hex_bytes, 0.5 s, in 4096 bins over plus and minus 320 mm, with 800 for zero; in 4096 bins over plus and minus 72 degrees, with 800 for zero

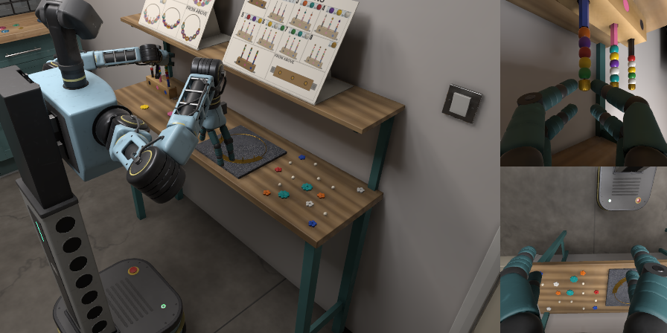R -102 635 968, -1 100 0, -66 0 75, 112, tips 19 -66 131, 19 66 131, -19 66 131, -19 -66 131. L -375 731 1837, 11 47 88, -99 1 12, 14, tips 18 16 131, 19 -15 131, -19 -16 131, -19 17 131. Base. Camera 1706, 0 58 81, 100 -1 0

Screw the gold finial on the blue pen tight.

8058017FE8008008000008008008008008008008008008008008008007FC8057F8800800800FFF8007E27FA80082F7F98008247F68007DF7F6800800800
